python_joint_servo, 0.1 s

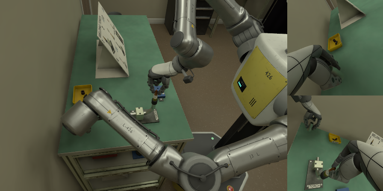R joints 124 37 -101 109 -94 78 -63, 523 -2 177, 0 0 -100, 92 -38 0, 2, tips 16 36 135, 17 61 136, 7 47 80, -11 43 71. L joints 70 32 -42 66 82 -73 -27, 800 104 76, 0 0 -100, -42 91 0, 17, tips 16 -32 134, 26 -65 135, 7 -66 135, -11 -47 60. Torso joints 652. Base. Camera 638 488 688, -9 -67 -74, -100 5 8
right.servo_j([2.164, 0.647, -1.769, 1.898, -1.636, 1.369, -1.092])
right.gripper.move(0.002)
right.move_thumb(0.016, 0.036, 0.135)
right.move_index(0.017, 0.061, 0.136)
right.move_middle(0.007, 0.047, 0.080)
right.move_ring(-0.011, 0.043, 0.071)
left.servo_j([1.217, 0.552, -0.732, 1.144, 1.430, -1.272, -0.474])
left.gripper.move(0.017)
left.move_thumb(0.016, -0.032, 0.134)
left.move_index(0.026, -0.065, 0.135)
left.move_middle(0.007, -0.066, 0.135)
left.move_ring(-0.011, -0.047, 0.060)
torso.move(0.652)
base.move(0.000, 0.000, 0.000)

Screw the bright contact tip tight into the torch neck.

right.servo_j([2.169, 0.560, -1.789, 1.788, -1.510, 1.503, -0.882])
right.gripper.move(0.000)
right.move_thumb(0.017, 0.049, 0.132)
right.move_index(0.018, 0.054, 0.133)
right.move_middle(0.007, 0.047, 0.077)
right.move_ring(-0.011, 0.043, 0.068)
left.servo_j([1.217, 0.553, -0.731, 1.143, 1.431, -1.272, -0.475])
left.gripper.move(0.002)
left.move_thumb(0.017, -0.049, 0.129)
left.move_index(0.024, -0.054, 0.132)
left.move_middle(0.007, -0.060, 0.133)
left.move_ring(-0.011, -0.046, 0.060)
